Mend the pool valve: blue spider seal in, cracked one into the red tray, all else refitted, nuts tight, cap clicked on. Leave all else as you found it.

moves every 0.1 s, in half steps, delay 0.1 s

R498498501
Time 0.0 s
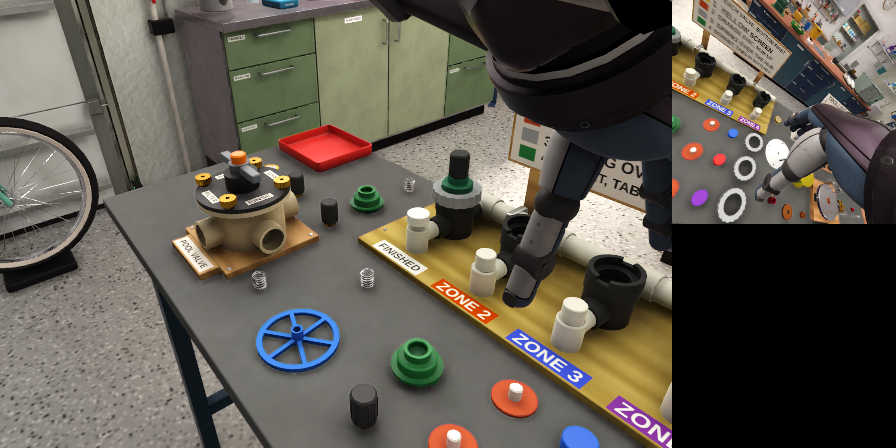C532 R533539305500600500593500537081t513490603i518589604m503590605r489590602l476588586e495489230

R498494501
R497480502e499482498
R497462502e499464498
R497450502e499454498
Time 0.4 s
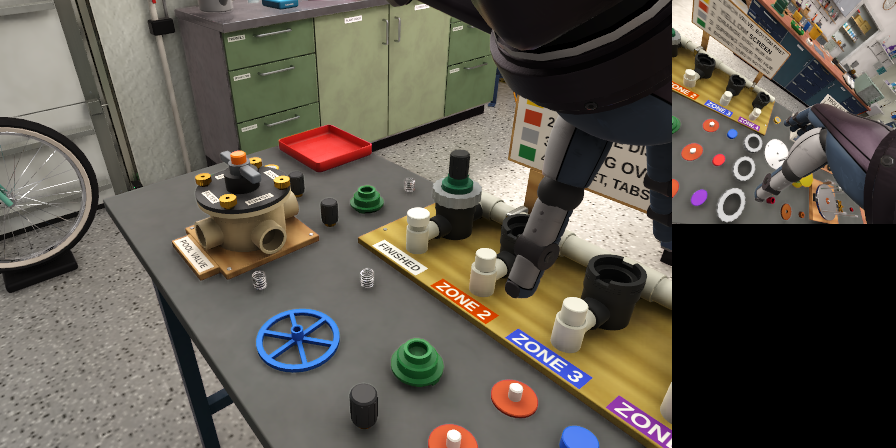C532 R533536305500600500593500537081t513490603i518589604m503590605r489590602l476588586e495488230

R497450502e499456498
R498456501e499458498
R498472501e500466500
hold
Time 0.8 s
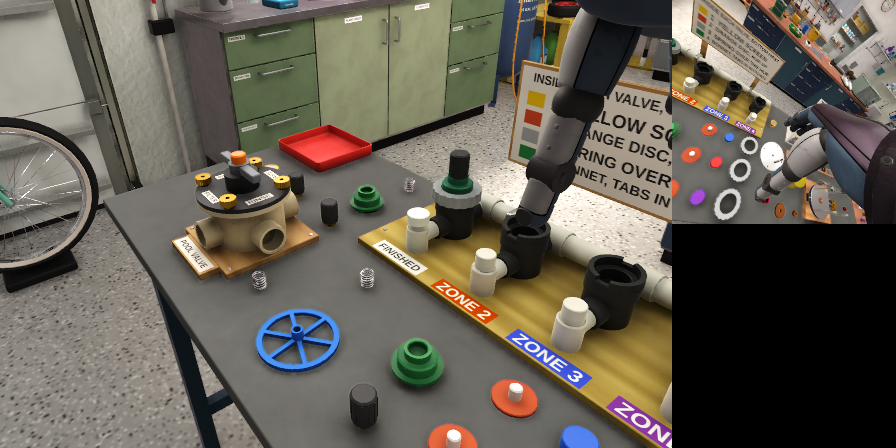C532 R533526305500600500593500537081t513490603i518589604m503590605r489590602l476588586e495479230

hold
hold
hold
hold
hold
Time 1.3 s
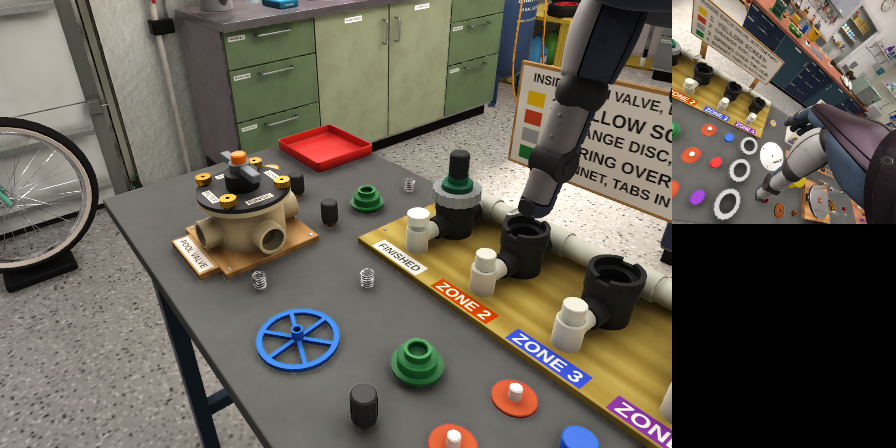C532 R533526305500600500593500537081t513490603i518589604m503590605r489590602l476588586e495477230

R496500505500498500500
R494504509500494500500
R490510514499492503500e506520501
R488514518499488503500e508530505
R484520520501484502500e506536501
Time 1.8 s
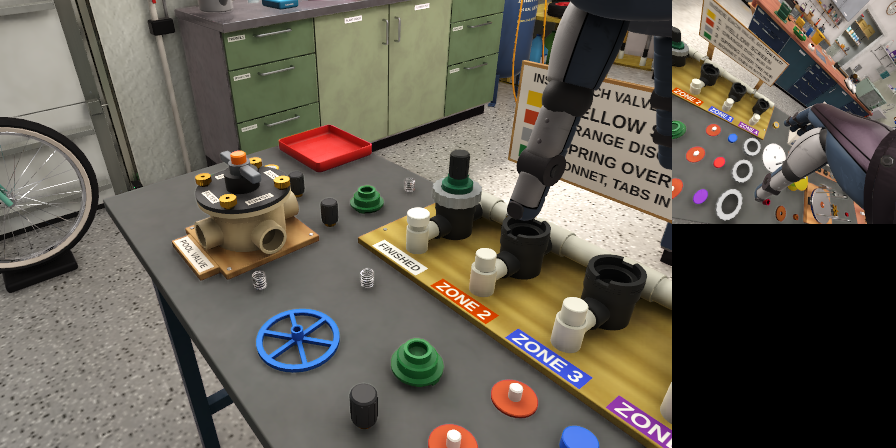C532 R532527306498600500591501541081t513490603i518589604m503590605r489590602l476588586e496478230

R482524524502480503500e506548501
R479526523502478503500e504556500
R479528523502476503500
R477530520505476504500
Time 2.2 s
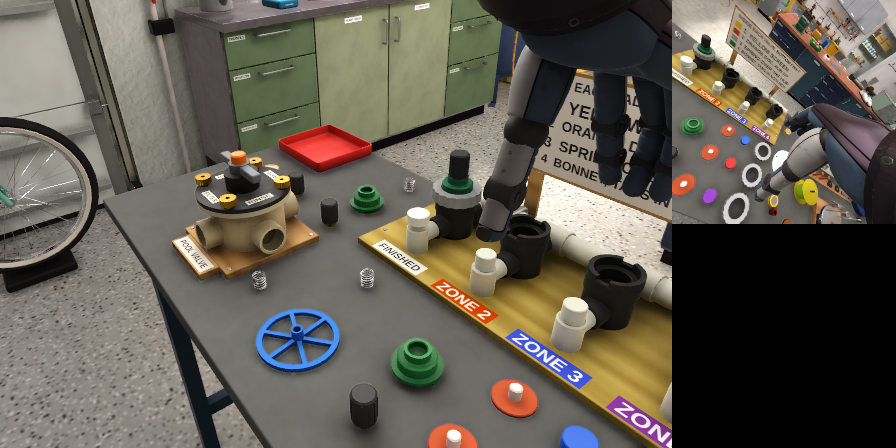C532 R528533311496600501584503554081t513490603i518589604m503590605r489590602l476588586e497487231

R478532517505476504500e493576497
R479532509506478501500e486600493
R486536500506480501500e479596490
R488536493507482500500e472578487
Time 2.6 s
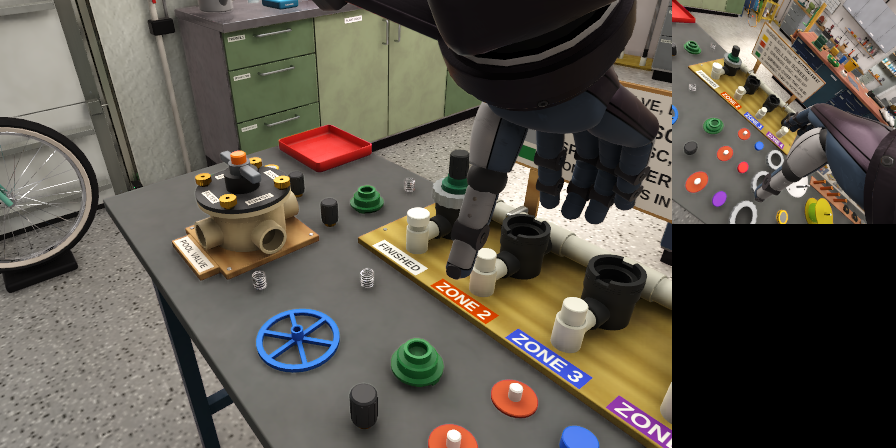C532 R524539313494600503574502567081t513490603i518589604m503590605r489590602l476588586e496501231

R489538486504484500500e466574481
R491538475503488498500e461568480
R494538468503490498500e455568479
R496540460502494496500e452560477
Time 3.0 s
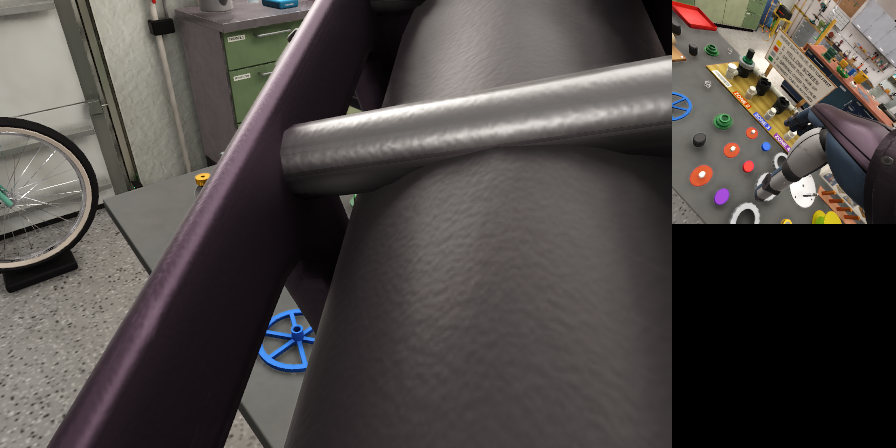C532 R523547310494600506566499575081t513490603i518589604m503590605r489590602l476588586e490516228

R498540453500496496500e450550475
R498538449497496495500e449542473
R497536447495498496500e450536475
R497534447495500496500e452530477
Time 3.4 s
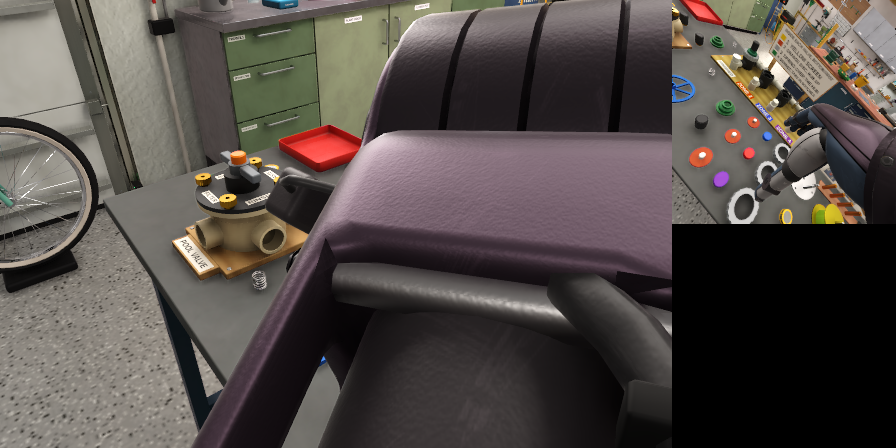C532 R523555299497600506563497577081t513490603i518589604m503590605r489590602l476588586e480527223

R496528450493500497500e458524479
R497524454493500497500e462518482
R495520463493500497500e469512485
R496514472e476508489
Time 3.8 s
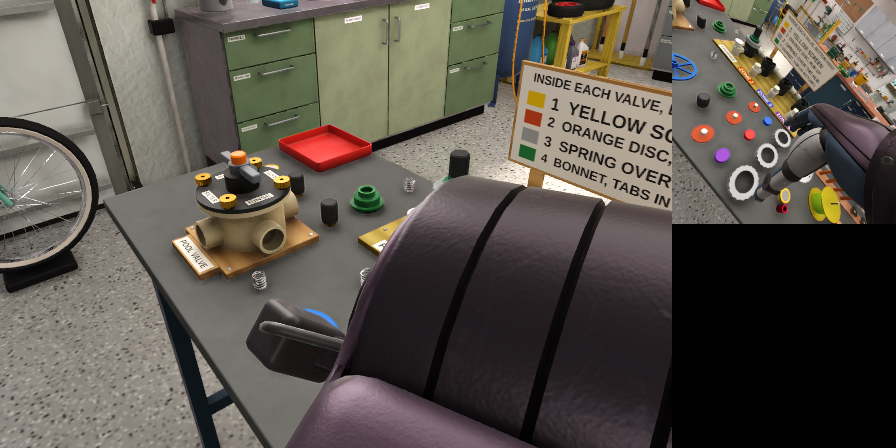C532 R522561289499600502563499577081t513490603i518589604m503590605r489590602l476588586e471532218

R497508481496500498500e485504491
R499504491
hold
hold
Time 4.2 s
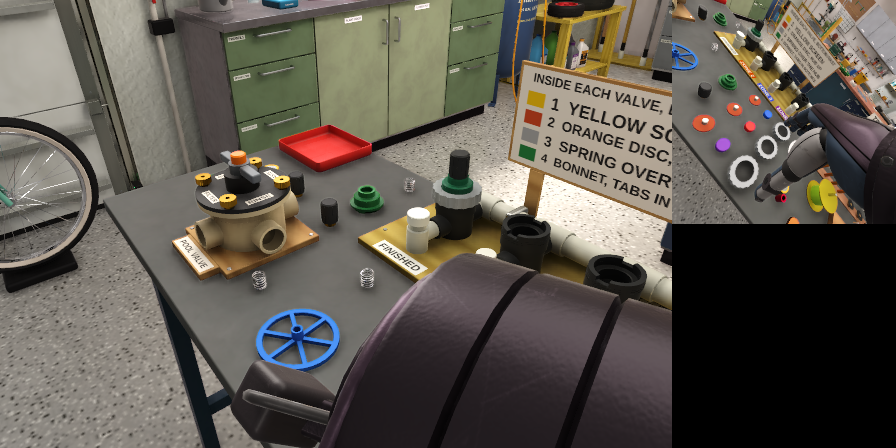C532 R522563285500600500563500577081t513490603i518589604m503590605r489590602l476588586e467534216

hold
hold
hold
R498498504
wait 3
B500502501
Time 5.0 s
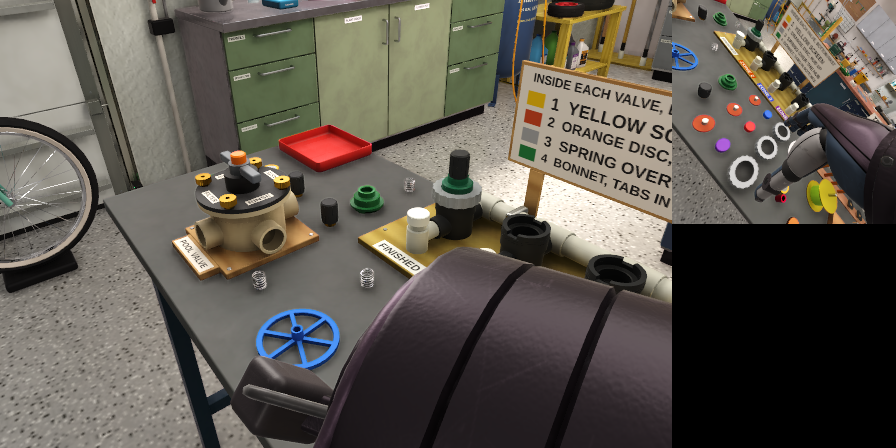C532 R522563285500600500563500577081t513490603i518589604m503590605r489590602l476588586e467534217

B501508506
B501518514
B501528521
B501537528
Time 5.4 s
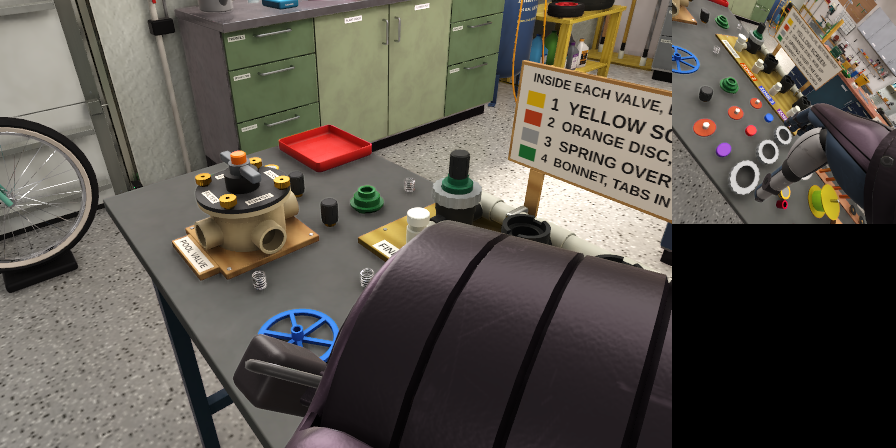C532 R521563290500600501562499579081t513490603i518589604m503590605r489590602l476588586e468534222

B502545534
B502552539
B502558543
B502563548
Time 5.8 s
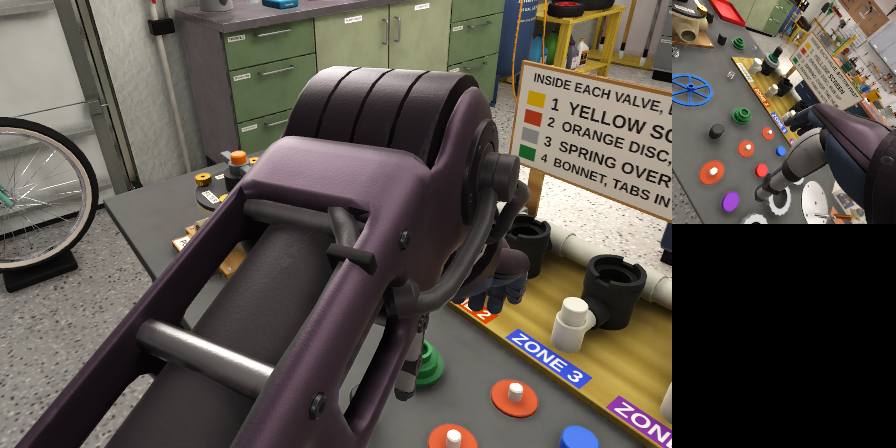C532 R514563322500600500554500584081t513490603i518589604m503590605r489590602l476588586e468534247

B501564549
B501566551
B501567550
B502566550
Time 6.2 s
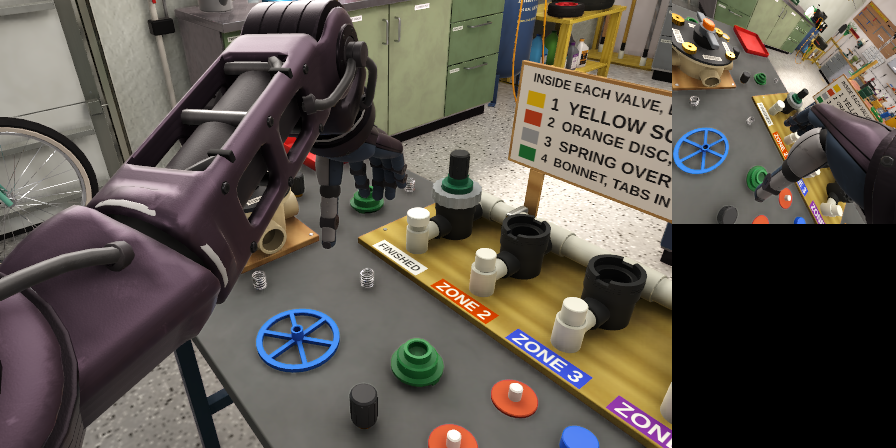C532 R499563366500600500540500592081t513490603i518589604m503590605r489590602l476588586e464534284

B502563548
B502557544
B501552539
B501546535
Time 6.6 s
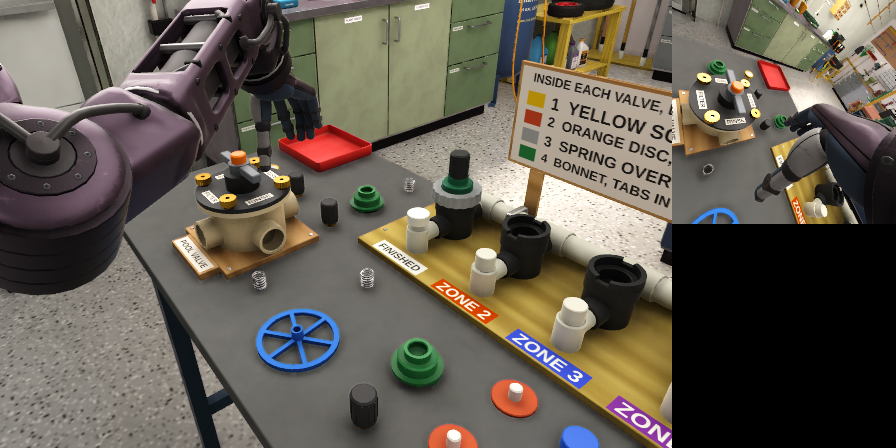C532 R477563406500600500526500596081t513490603i518589604m503590605r489590602l476588586e455534320

B502538529
B502529522
B501520515
B500509507
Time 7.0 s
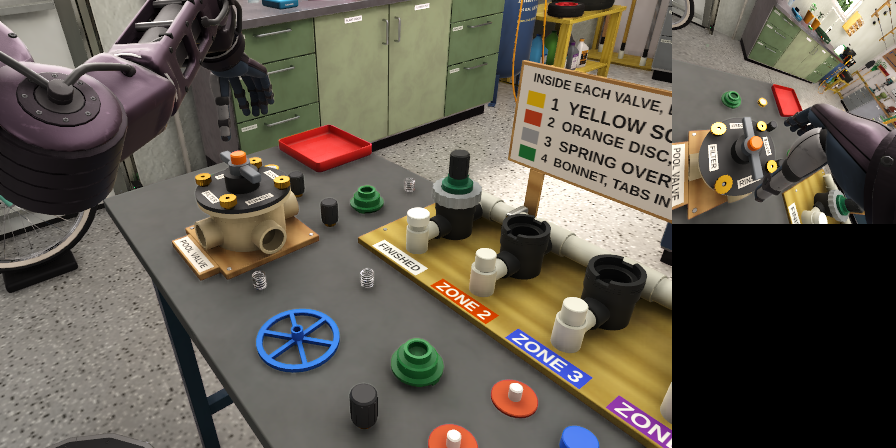C532 R461563429500600500517500598081t513490603i518589604m503590605r489590602l476588586e447533341

hold
hold
hold
hold
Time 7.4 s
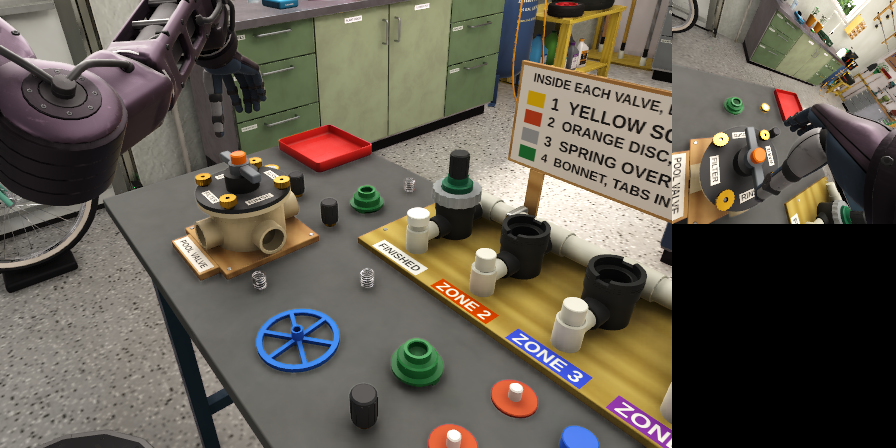C532 R459563431500600500516500599081t513490603i518589604m503590605r489590602l476588586e445533344

hold
hold
hold
hold
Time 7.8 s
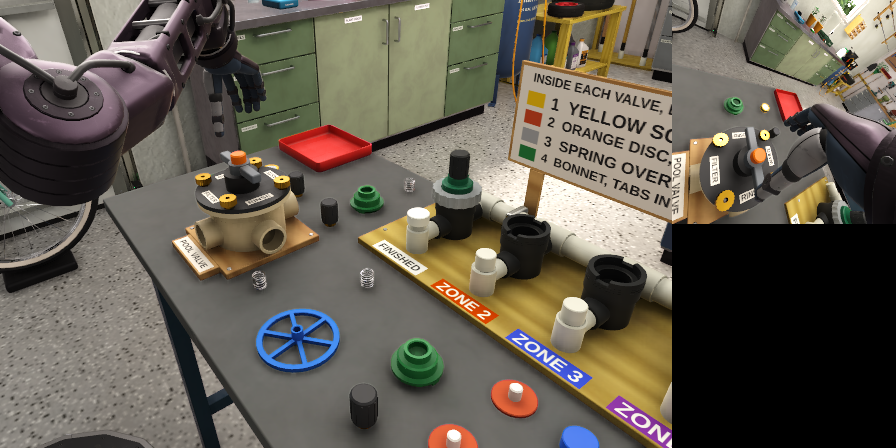C532 R459563431500600500516500599081t513490603i518589604m503590605r489590602l476588586e445534344

hold
Rr500498500
Ri501500500m501500500r500479500l501492504
Ri502500500r501453487l503466504
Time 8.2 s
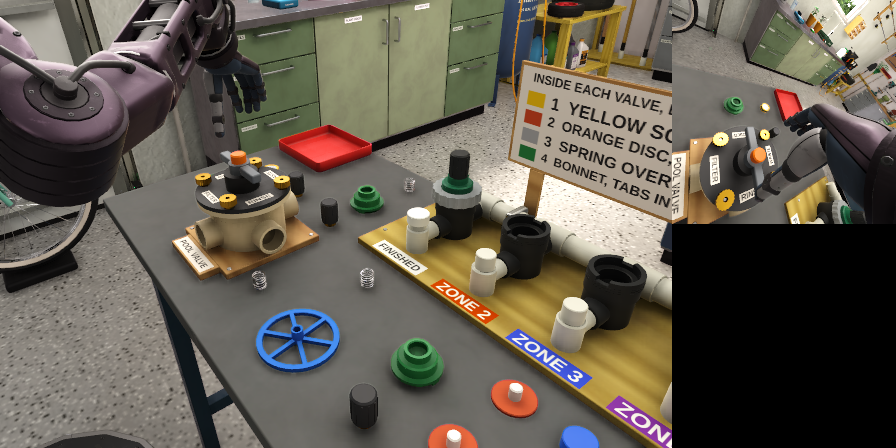C532 R459563431500600500516500599081t513490603i518589604m503590605r489588602l476588586e445534344

Rm502500500r502449465l506447486
Rr502466454l505455465
Rr501489468l503477463
Rr501499485l500497477
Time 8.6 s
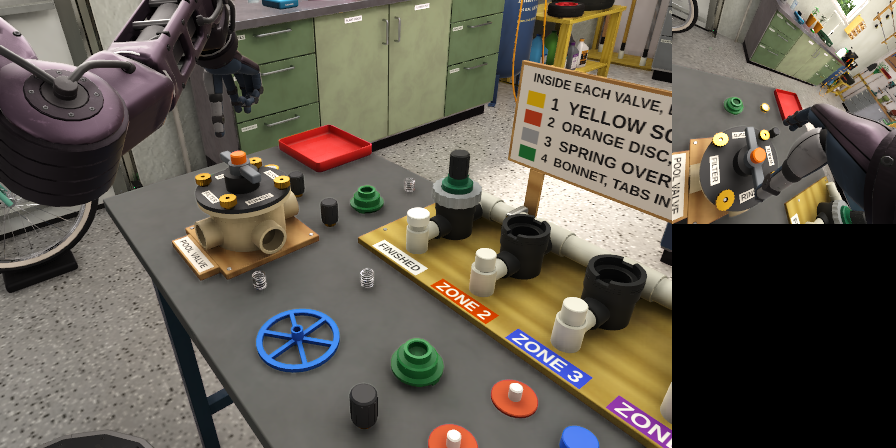C532 R459563431500600500516500599081t513490603i520589604m505590605r491534564l482533566e445534344

Rr500500496l500500493
R498500501500498500500t500506501i500492501m500493500l500501496
R500504500504492500500t500512501i500485501m500488500r500500499
R501506497509484499500t500513501m500488500
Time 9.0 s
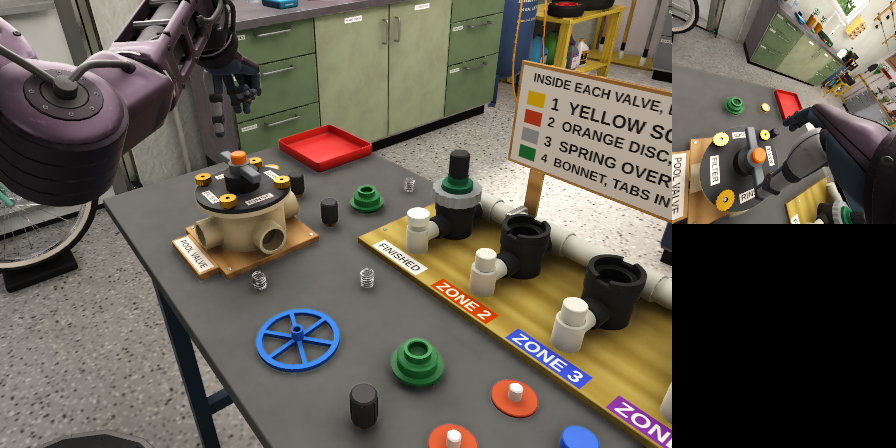C532 R459563431500600501515499599080t513492604i520584605m505586605r492534556l482532552e445534344

R501510494513476499500t500512500i500490500m500488500
R503512493516468499500t500506500i500498500m500497500r500500499
R503514493517466501500t501523498i500489499m500488498r500500498l501500498
R504516495517464501500t500509500i500497500m500497500r500500499l501500499
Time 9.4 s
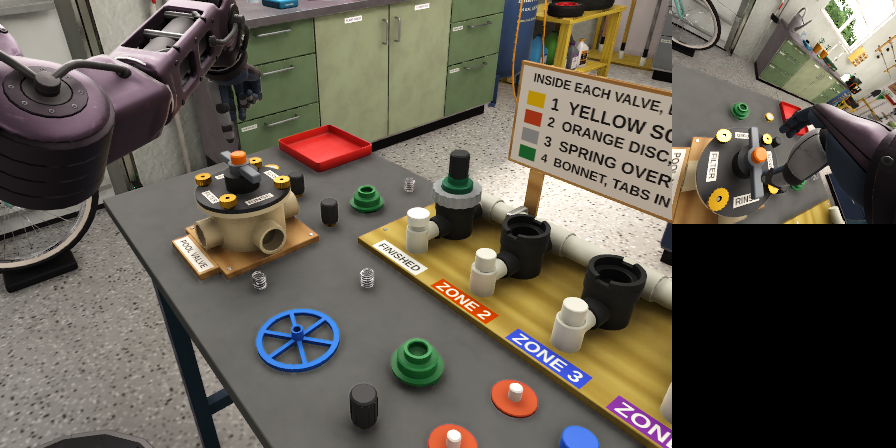C532 R459565430499599510496490599055t513506604i520573605m505574605r492534555l482533550e445532340

R504518495517464501500t501523496i499488499m500488498r500500498l500500498
R504518495518464502500t499491500i500504500m500502501r500500501l500500501
R503518493518464505500
R506518494516464506500
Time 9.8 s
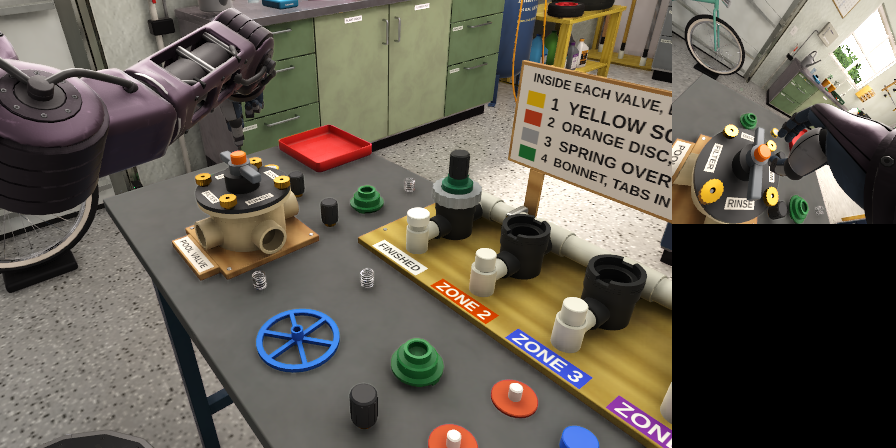C532 R460569429493597522472477593035t513519604i519566605m505567605r492534554l482533549e444532339

R506520494516464506500
R505520497516466506500
R503520498513470506500
R503520498508478505500e510500527
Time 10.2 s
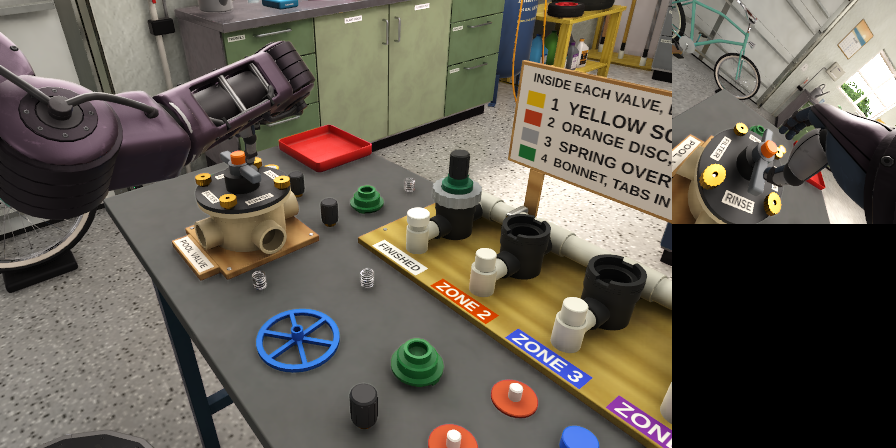C532 R462573428482594530452465580050t512508604i520571605m505571605r492534555l482533550e443537345

R501518497504488502500e512492511
R499516498e508492502
R497516499e504496502
R497516499e502498503
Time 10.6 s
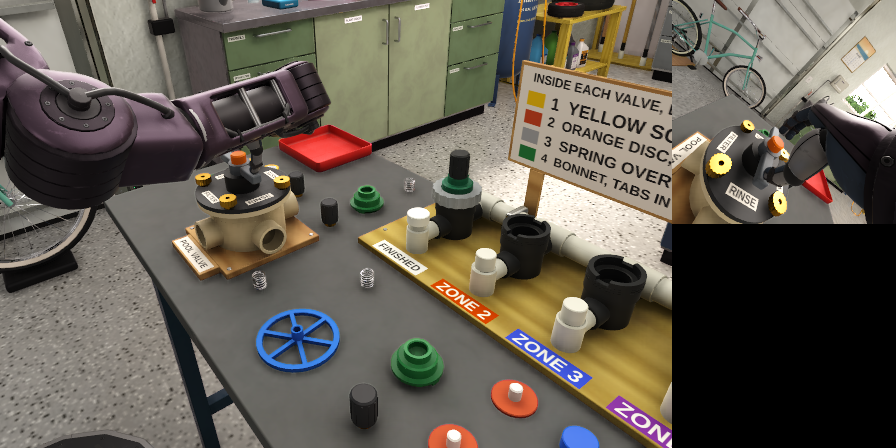C532 R462576428478592532447461575049t512509604i520571605m505571605r492534555l482533550e445536348

R497522502e500502504
R497526502t501496501
Rt500496501
hold
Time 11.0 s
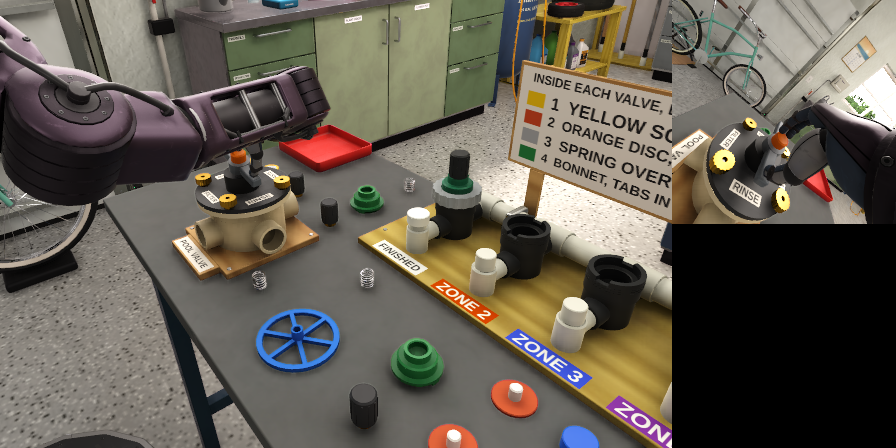C532 R462577428479592532447462575049t513511604i520571605m505573605r492534555l482533550e445536348

Rt499494501i500499501m500497500
Rm500496500
Rt499493501i500498501
Ri500498500m500495500
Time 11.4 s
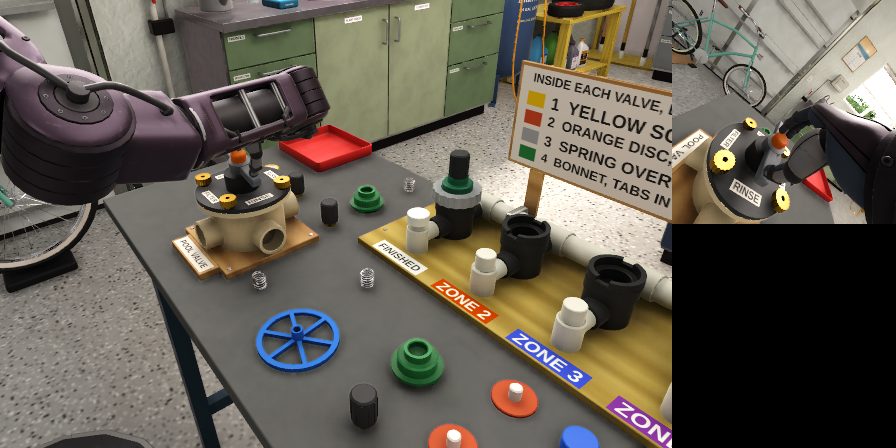C532 R462577428479592532447462576048t513511605i520572606m505573605r492534555l482533550e446535348

Rt499492501
R498520504t499492500
R498520504t499491500m500495499
R498508504498500501500t499491499
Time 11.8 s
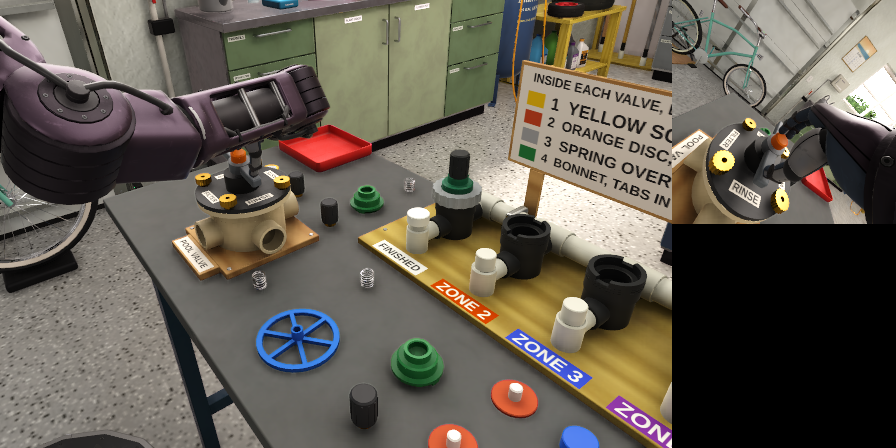C532 R462577428479592532447462576048t513510605i520571605m505572606r492534555l482533550e446535348

R496494505494500499500t499490499m500495499
R496484505492500495500m501495499
R496476505487500491500
R490478511481500486500t500501500i500501500m500501501
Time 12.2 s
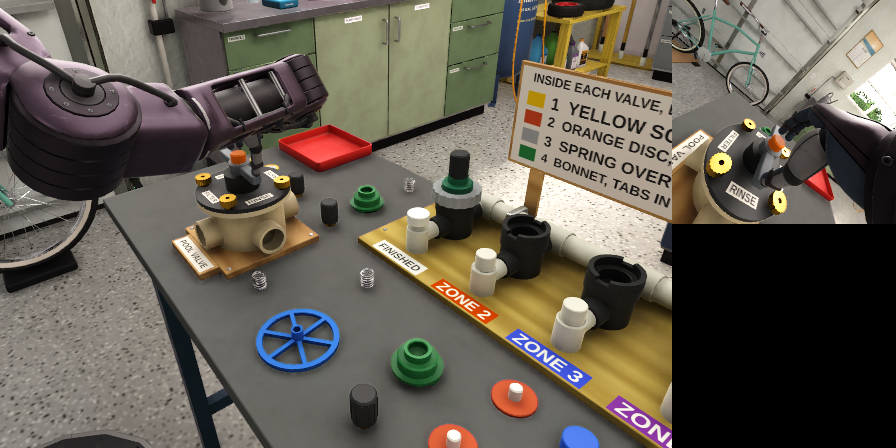C532 R462575428480594527446467577054t512502604i520570606m505567605r492534555l482533550e446534348

R482490521477500484500t500504500i500496500m500497501
R478502529476500482500t501513500
R477510531476500482500i500495500
R486516519477500484500t500503500i500498500m500498500
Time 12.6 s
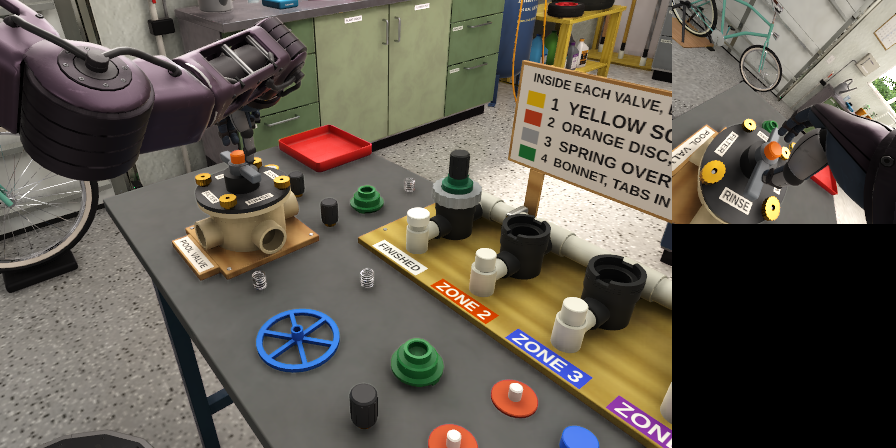C532 R459574432492599511443486581045t513508605i520567606m506565605r492534555l482533550e449531350

R496520505481500486500t500506499i500495499m500496499r500500498l500500498
R499516498488500493500t500501500i500499500m500499500r499500500l501500500
R499506498496500498500t500506500i500497500m500498500r500500499l500500499
R497500499t500501500i500501500m500502500r500500501l500500501
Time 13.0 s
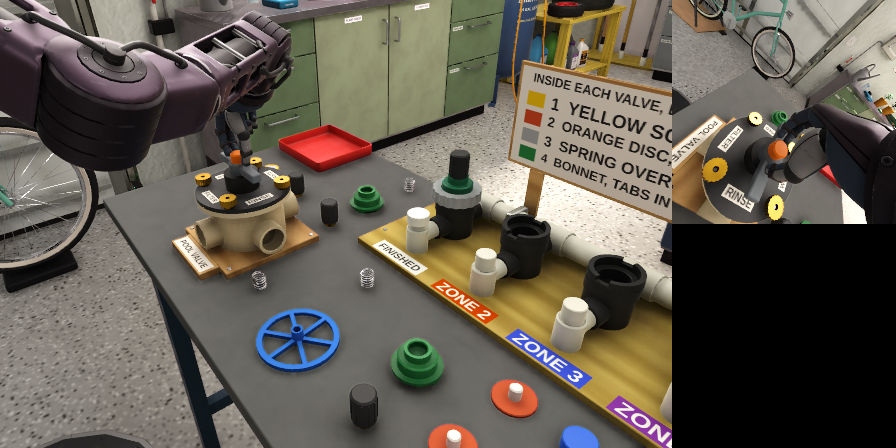C532 R459578433499600500442499582036t513514604i520563605m506562605r491534555l482533549e450531354

Rt500504500i500495500m500495500
Rt500504500i500495500
hold
Rt500504500i500495500m500495500
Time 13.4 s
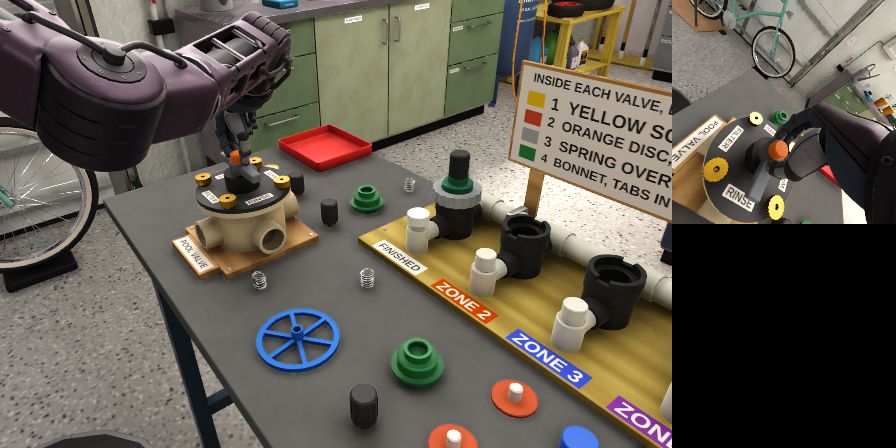C532 R459578433500600500442499582028t513518604i520559605m506558605r492534555l482533550e450531354

Rt500504500i500495500m500495500
Rt500504500i500495500m500495500
Rt500504500i500495500m499500500
Rt500504500i500500499
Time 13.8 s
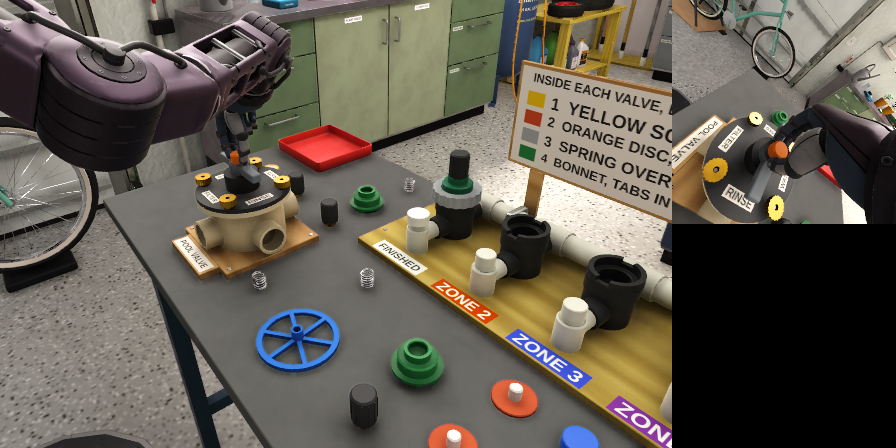C532 R458578433500600501442499582020t513522604i520554606m506554606r492534555l482533550e450531354

Rt500503499i500498499m500497499
Rt500507498i499496498m500494498r500500498l500500498
Rt500505498i499495499m500495498l501500498
Rt500506499i499495499r500500497
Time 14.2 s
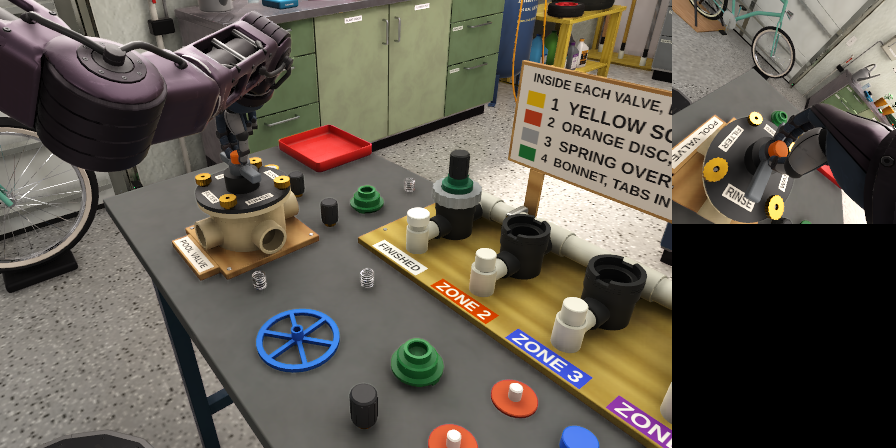C532 R459578433500600501442499582018t513523604i520554605m505554605r492534554l482533549e450531354

Rt500507498l501500498
Rm500496499r500500498
Rt501508498r500500498l500500498
Ri499495499r500500498l500500498
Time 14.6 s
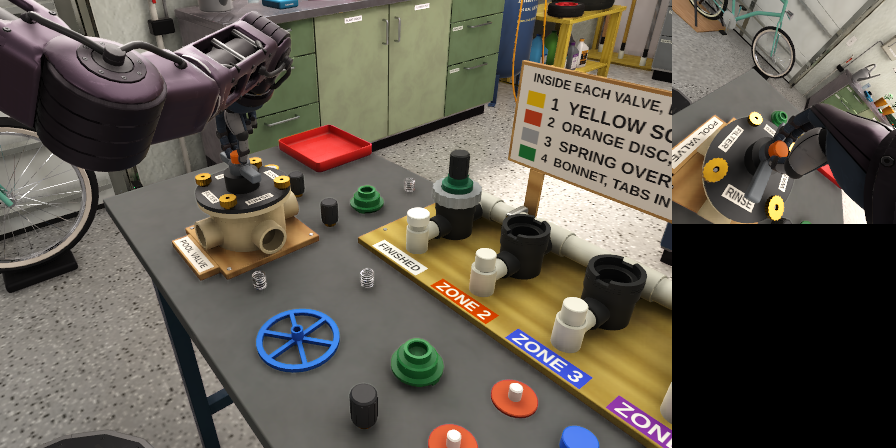C532 R458578433500600501442499582018t513523604i520554605m505554605r492534552l483533547e450531354

Rm500495498r500500498
Rr500500498l500501498
R498494501r500500498
R498480501t500508498i500494498r500501498l500501498
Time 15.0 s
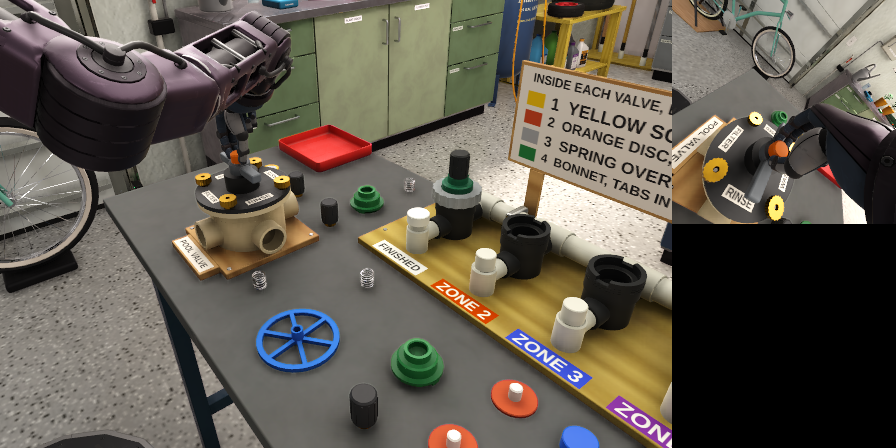C532 R458578433500600501442499582018t513523604i520554605m505554605r492533549l482534545e450531354

R499472491500502500500t500509498
R499472477500506500500l500501499
R500488452500514500500r500501499
R501510428500520500500t501510498
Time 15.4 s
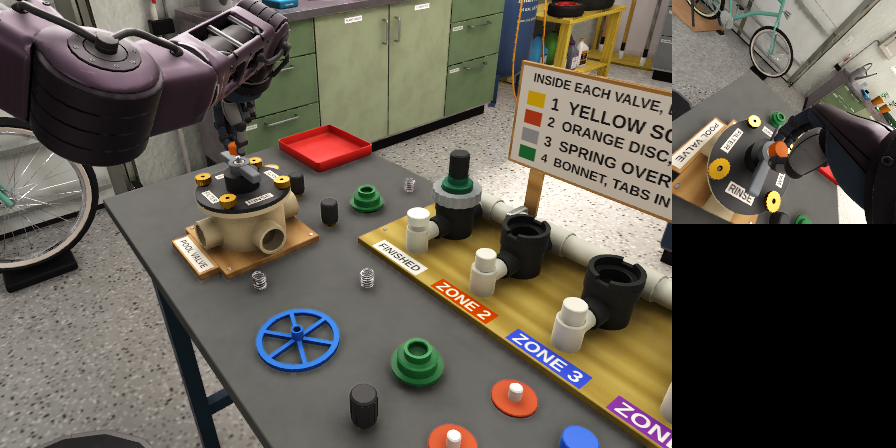C532 R459573430500600501445499583017t513523604i520553605m505553605r492534548l482535543e451529351

R502528408500524500500
R504540402500526500500t501511497m500495498r499501499
R503548401498528501500
R503552405498526501500
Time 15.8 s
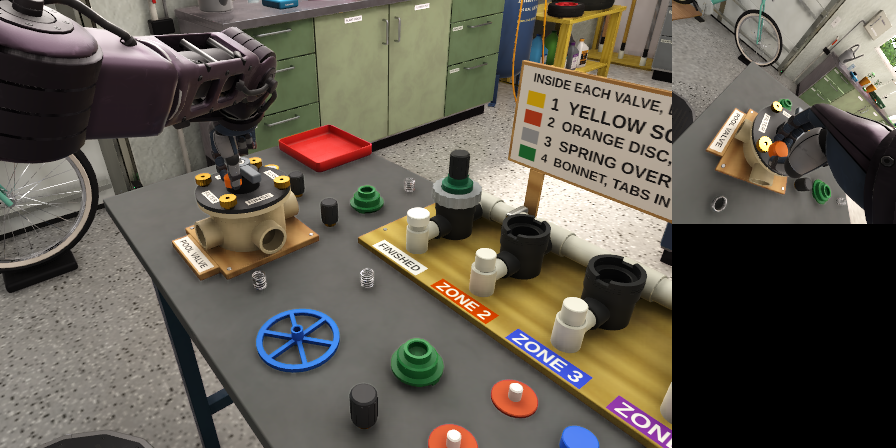C532 R460579411500600501461499592017t513523604i520553605m505553605r492535547l482535543e448520333

R501556406499526498500e495430456
R504560407499528498500
R502564408500528500500
R504568410500528500500
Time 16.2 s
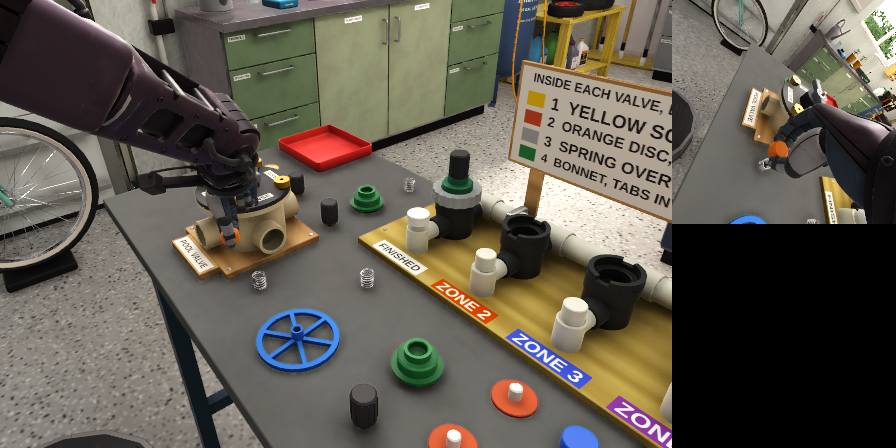C532 R461591392500600501479499598017t513523604i521553605m505553605r491536547l482535543e447506323

R501570413497528499500
R501570421497526499500
R500566438498522501500
R499556462500516500500
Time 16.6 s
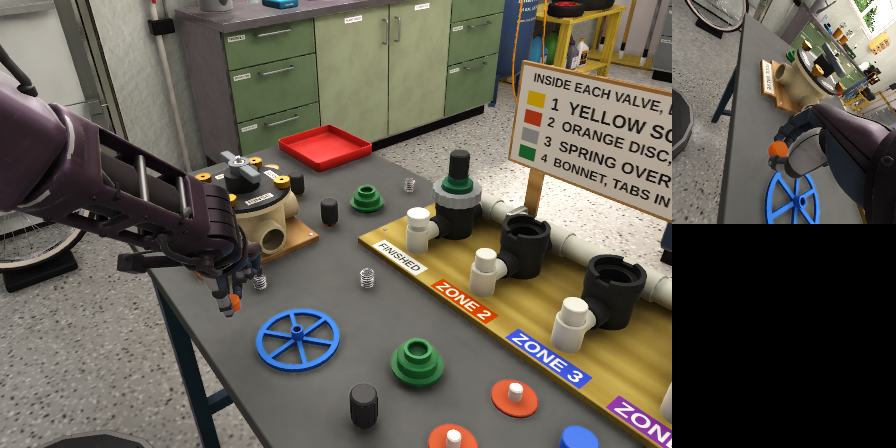C532 R462605374500600500498500600017t513523604i521553605m505553605r491536547l482535543e439511316

R499542484499510498500t502511497
R498530497
R499518503
hold
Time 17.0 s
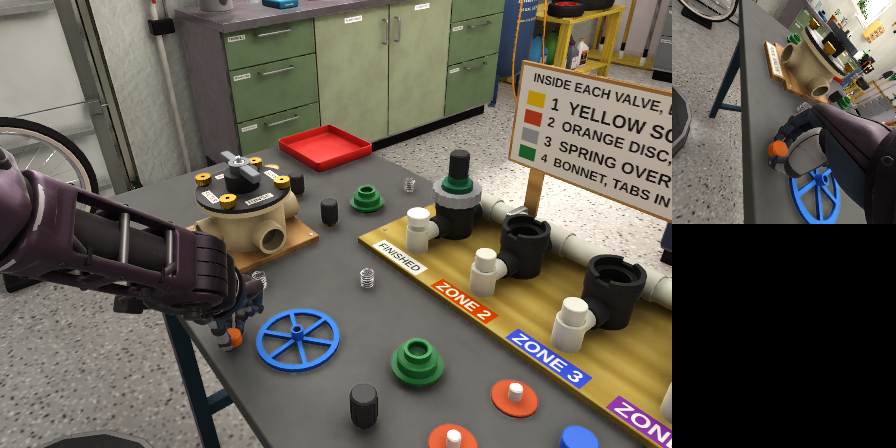C532 R462613371500600500504500600017t514523604i521553605m505553605r491536547l482535543e432521315

hold
hold
Rt501506498i499497499m500497499
Rt500501500i500499500m500499500
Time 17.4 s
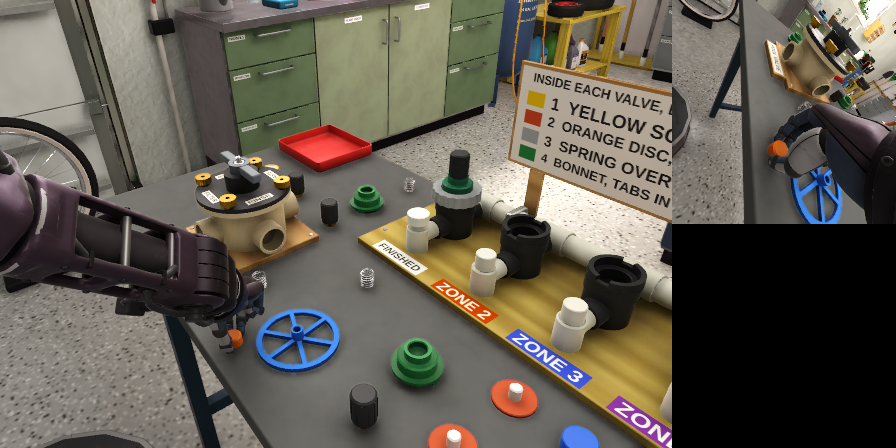C532 R462614371500600500504500600017t514524604i521553605m505553605r491536547l482535543e432522315

Rt500498500i500502500m500502500
R498496501t500499500i500501500m500501500
R498486501t500498500i500503500m500503500
R498470504t500495500i500507500m500507500r500500501l500500501
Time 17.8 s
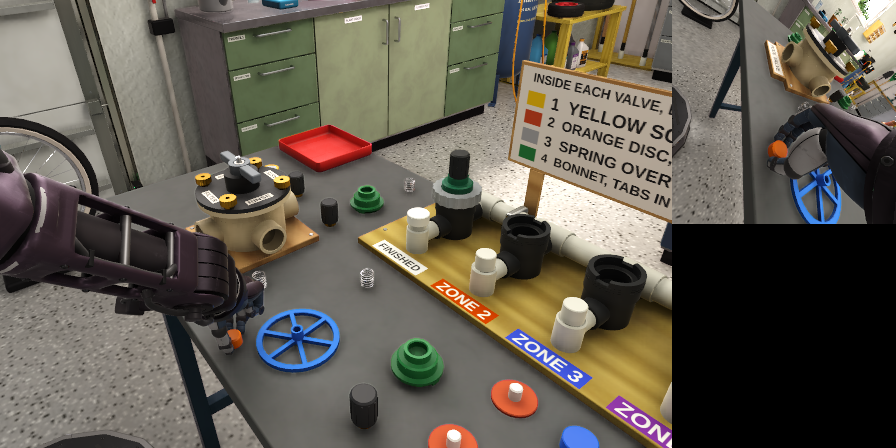C532 R462613371500600500504500600021t514521604i521555605m505555605r491536547l482535543e432521315

R498446511500504500500t499488500i500513500m500513500r500500503
R499430520500510500500t499490500r501497504l500498504
R497442525500510500500r500499505l500499503
R497464525500506500500i499503500m500503500r500499503l501498503
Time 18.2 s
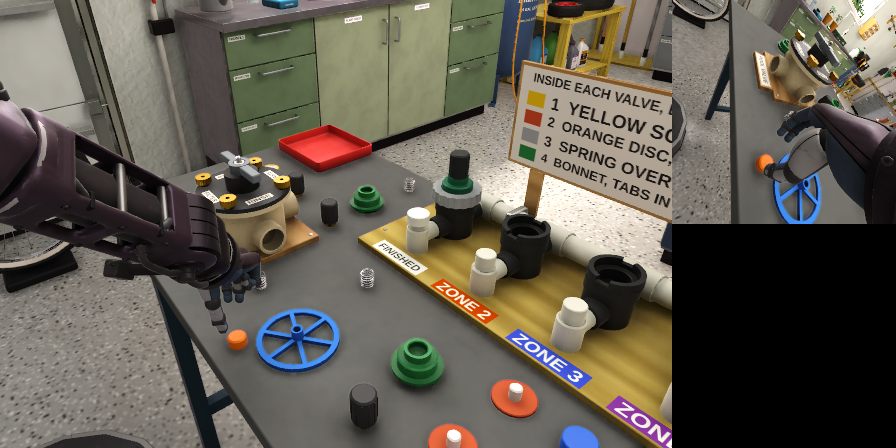C532 R462602373500600500509500600043t513512604i521567605m505567605r492534550l481534545e437510314

R498476523500504500500r500500502l501499503
R498478523500504500500r500500502
R497478521500504500500
R495478522501504502500r500500502l500500501
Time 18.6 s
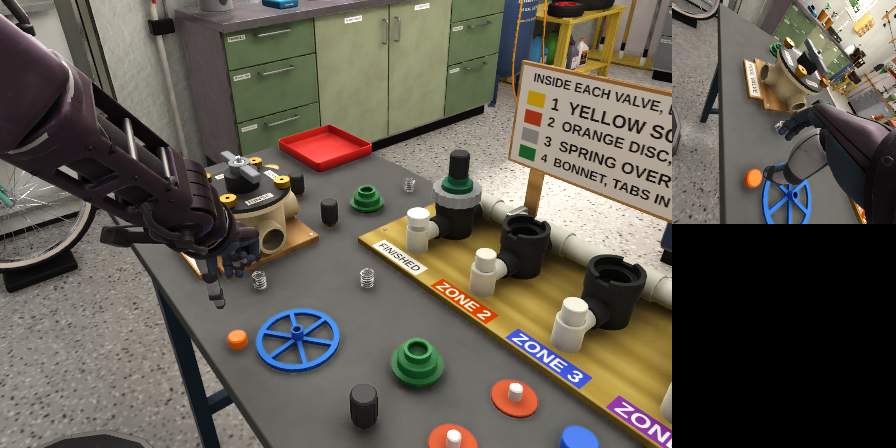C532 R462597378500600500512500599046t513510604i520569605m505568605r492534553l482533549e442502317

R494476523501504502500r500500502l500500501
R497474528500506500500e490508488
R496468538498508501500e472530475
R502464547497512499500e461546466
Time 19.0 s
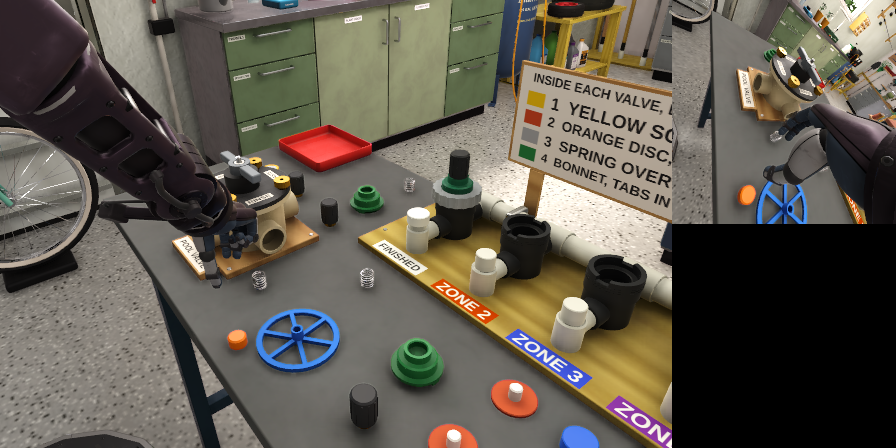C532 R460593382499600501514499599046t513510604i520569605m505568605r492534555l482532550e445498320

R501458554498516497500
R496456567501514497500
R495452584500516500500
R495452599500518500500
